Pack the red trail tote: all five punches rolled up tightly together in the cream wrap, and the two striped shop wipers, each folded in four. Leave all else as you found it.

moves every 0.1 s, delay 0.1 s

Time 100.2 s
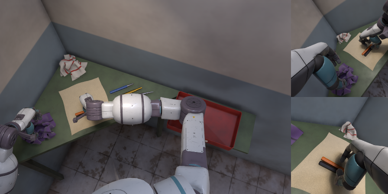C565 R419817378490599496461500592013t524535633i526582635m509555593e552766355 L372775342500600500505500400060t521482653i530402655m506401654e344787229

R500484501
R500486500
R500492500
R500497500
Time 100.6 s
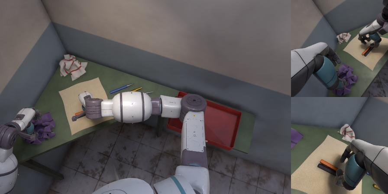C565 R419812378490599496461500592013t524535633i526582635m509555593e552763357 L372775342500600500505500400060t521482653i530402655m506401654e344787229

hold
hold
R507499505
R515499512501500499500
R525499520501500498500e521490500
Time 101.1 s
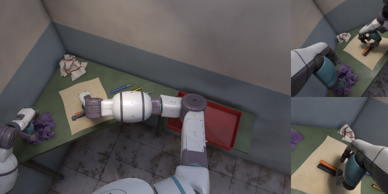C565 R420811379490599496461500592013t524535633i526582635m509555593e553763357 L372775342500600500505500400060t521482653i530402655m506401654e344787229

R531499524501499497500e525487500
R535498527501499497500e528487499
R535499527501500497500e528488497
R535499528501500497500e527488496
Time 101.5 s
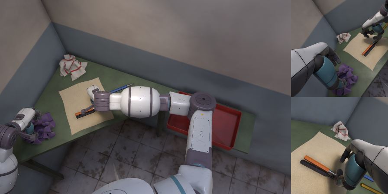C565 R432810388494600497460500592013t524535633i526582635m509555593e563759356 L372775342500600500505500400060t521482653i530402655m506401654e344788229

R535498528501500497500e526488496
R535499527501500497500e525489495
R535499527501500497500e524489495
R533503529e522491494
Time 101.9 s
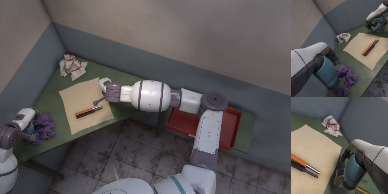C565 R447810400498600499460500592013t524535633i526582635m509555593e574754355 L372775342500600500505500400060t521482653i530402655m506401654e344788229

R531510528e520495493
R524510523
R518509517501500500500
R509508509
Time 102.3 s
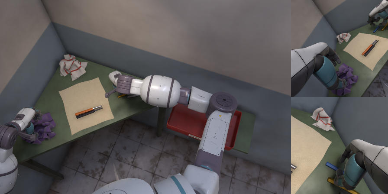C565 R459813411500600499460501592013t524535633i526582635m509555593e582751352 L372775342500600500505500400060t521482653i530402655m506401654e344787229

R503508503
R500510500
R500512499
R500510500
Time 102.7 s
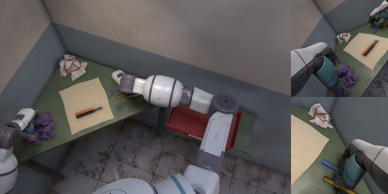C565 R461816413500600500460500591013t524535633i526582635m509555593e583752351 L372775342500600500505500400060t521482653i530402655m506401654e344787229

R500507500i500499500
R499504501
R499502502t500502500i500498500
R498501505t500503499i500498499
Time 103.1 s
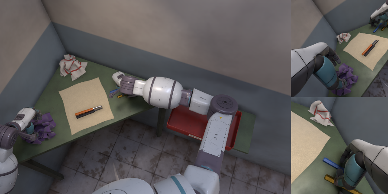C565 R461819414500600500460500592013t524535633i526581635m509555593e583754351 L372775342500600500505500400060t521482653i530402655m506401654e344787229

R497501506t501505498i501496498m500500497
R497501507t501506498i501495498m500499496
R497501506m500500496
R498500505t500504499i500497499m500500496
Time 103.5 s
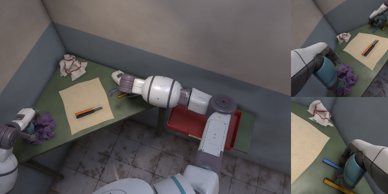C565 R460820416500600500460500592006t524539632i527577634m509555590e581754352 L372775342500600500505500400060t521482653i530402655m506401654e344787229

R499500504t500502500i500498500m500500496
R499502502t499496502i499503502m500500505
R500504501
R500506500
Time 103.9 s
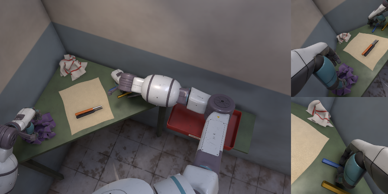C565 R460820417500600500460500592005t524540633i527576634m509554590e580755352 L372775342500600500505500400060t521482653i530402655m506401654e344787229

R500505500e500498501
R500504499
Ri500501501
Rt501500500
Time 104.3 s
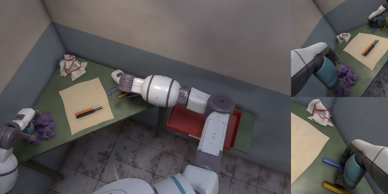C565 R460821418499600500460499592008t524538633i526578635m509555592e580754352 L372775342500600500505500400060t521482653i530402655m506401654e344787229

R500503500
Rt501502500i500499501
Rt500505500i500496501
R500502499
Rt499499500i500496501
Rt500497500i501496501
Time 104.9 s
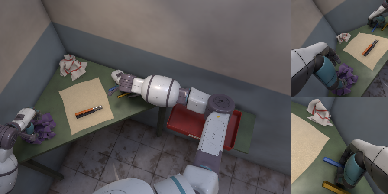C565 R460821418499600500460499592003t524542633i527574635m509555592e580754352 L372775342500600500505500400060t521482653i530402655m506401654e344787229

Rt500500499i500499500
Rt500503499i500499499m500500497
Rm500499496
Rt500504500i500498500m500500496
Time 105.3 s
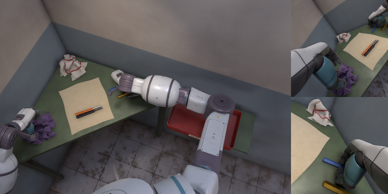C565 R460821417499600500460499592003t524540633i527572634m509555592e580754352 L372775342500600500505500400060t521482653i530402655m506401654e344787229

Rm500500496
Rm500500496
Rt501503499m500500496
Rm500500497
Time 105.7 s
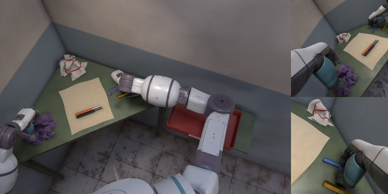C565 R460821417499600500460500592001t524542633i527572635m509554586e580754352 L372775342500600500505500400060t521482653i530402655m506401654e344787229

hold
hold
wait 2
R500498501
R500494501
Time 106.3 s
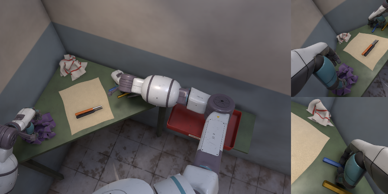C565 R460821417499600500460500592001t524542633i527572635m509554583e580754352 L372775342500600500505500400060t521482653i530402655m506401654e344787229

R500491500t500503499i500497499m500501499
R500490500t500503499i501497499
R500489500t500504499i501496498m500500498
R500489500m500500498
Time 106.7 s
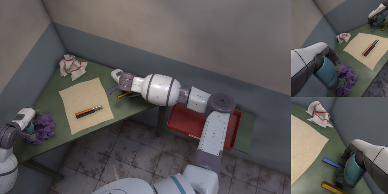C565 R460817417500600500460500592000t524543633i527571635m509555582e580753353 L372775342500600500505500400060t521482653i530402655m506401654e344787229

R500489500m500500497
R500490500i500496498
R500494500
hold
